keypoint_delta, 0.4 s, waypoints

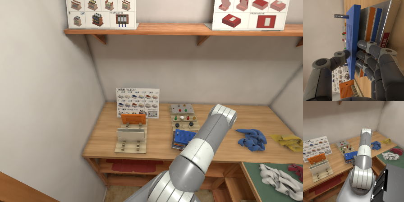R 284 892 507, 21 33 92, -8 94 -32, 17, tips 0 -21 176, 30 18 178, 0 18 178, -30 18 178. Base. Head -35 41. Camera 1853, 0 66 75, 100 0 0

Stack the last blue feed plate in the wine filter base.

R501483481474499505480507500t500500500i500500500m500500500r500500500 B500500500
